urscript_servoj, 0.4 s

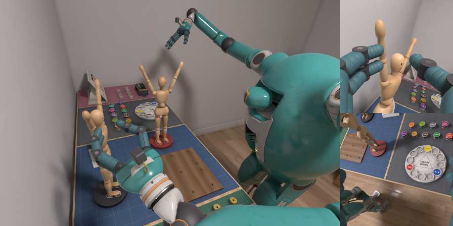R joints 41 91 5 67 123 -99 60, 442 -500 419, 43 61 -66, 61 -74 -28, 126, tips 0 -75 146, 12 74 147, -12 74 147. L joints 64 75 -68 76 -136 -47 -30, 640 298 351, 64 -72 29, -77 -60 21, 32, tips 0 25 146, 12 -24 147, -12 -24 147. Torso joints 482. Base. Camera 533 623 584, -5 -87 -49, -100 4 4
servoj([0.7239, 1.5892, 0.0823, 1.1657, 2.1411, -1.7270, 1.0511]) # right
rq_move(0) # right
set_thumb([0.000, -0.075, 0.146]) # right
set_index([0.012, 0.074, 0.147]) # right
set_middle([-0.012, 0.074, 0.147]) # right
servoj([1.1229, 1.3087, -1.1791, 1.3200, -2.3708, -0.8126, -0.5177]) # left
rq_move(190) # left
set_thumb([0.000, 0.025, 0.146]) # left
set_index([0.012, -0.024, 0.147]) # left
set_middle([-0.012, -0.024, 0.147]) # left
set_torso([0.482])
set_base([0.000, 0.000, 0.0000])

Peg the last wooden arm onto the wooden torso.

servoj([0.7267, 1.5885, 0.0795, 1.1647, 2.1395, -1.7274, 1.0510]) # right
servoj([0.9718, 1.5016, -1.0855, 1.6544, -2.2313, -0.7583, -0.6842]) # left
rq_move(189) # left
set_thumb([0.000, 0.026, 0.146]) # left
set_middle([-0.012, -0.025, 0.147]) # left
set_base([0.000, 0.000, 0.0002])
